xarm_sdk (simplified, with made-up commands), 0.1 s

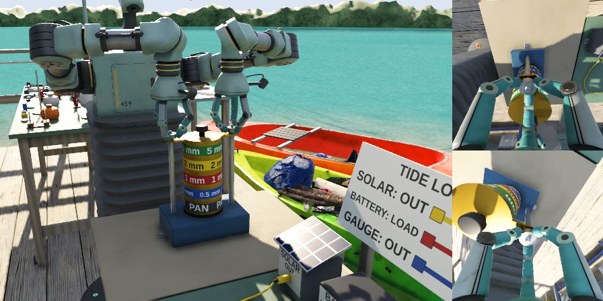R 495 8 289, 0 0 -100, -14 -99 0, 22, tips 0 -19 145, 17 8 146, -16 10 145. L 494 178 289, 0 0 -100, 90 44 0, 21, tips 0 19 145, 15 -11 145, -17 -7 145. Base. Camera 1502 -247 579, -88 36 -31, 38 93 0
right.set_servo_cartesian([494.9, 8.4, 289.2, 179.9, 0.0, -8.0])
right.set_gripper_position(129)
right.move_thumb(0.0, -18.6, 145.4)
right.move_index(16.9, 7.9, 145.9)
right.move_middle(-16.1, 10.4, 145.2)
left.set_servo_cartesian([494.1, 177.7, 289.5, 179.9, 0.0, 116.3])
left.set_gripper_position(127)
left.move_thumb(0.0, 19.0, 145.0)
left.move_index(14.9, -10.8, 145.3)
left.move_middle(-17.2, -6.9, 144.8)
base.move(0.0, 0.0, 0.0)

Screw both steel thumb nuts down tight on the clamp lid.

right.set_servo_cartesian([494.0, 7.8, 291.0, 179.8, 0.0, -38.5])
right.set_gripper_position(116)
right.move_thumb(0.0, 11.4, 126.4)
right.move_index(-21.1, -11.1, 113.9)
right.move_middle(17.9, -11.6, 115.2)
left.set_servo_cartesian([493.4, 177.0, 290.9, 179.5, 0.2, 85.8])
left.set_gripper_position(37)
left.move_thumb(0.0, -4.0, 132.0)
left.move_index(-13.1, 9.2, 123.3)
left.move_middle(13.8, 4.1, 124.8)
base.move(0.1, 0.1, 0.0)
